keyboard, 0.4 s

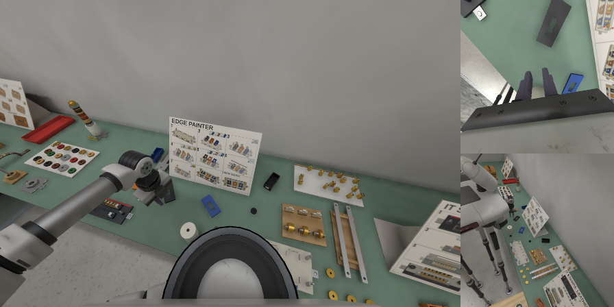R -257 558 256, -1 100 1, 51 0 86, 21. Base. Head 0 49. Camera 676, 0 75 66, 100 0 0

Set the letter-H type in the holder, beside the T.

> d114 w13 e8
